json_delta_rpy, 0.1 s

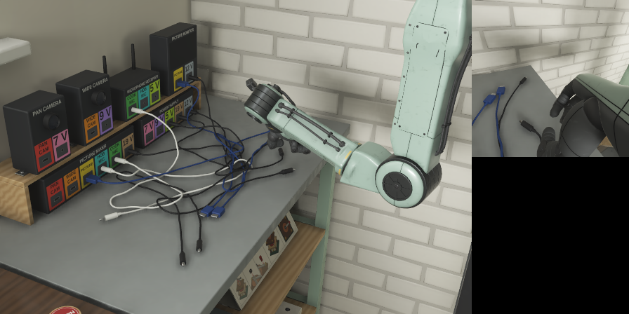R 416 -255 52, 37 -38 -85, -71 -71 0, 10, tips 22 36 129, 24 77 130, 8 52 89, -13 49 80. Base. Camera -47 1004 707, 39 -80 -46, -90 -45 2

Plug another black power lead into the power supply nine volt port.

{"arm": {"position": {"x": 2.0, "y": -3.4, "z": -2.0}, "rotation": {"roll": -0.1, "pitch": 0.0, "yaw": -2.3}}}
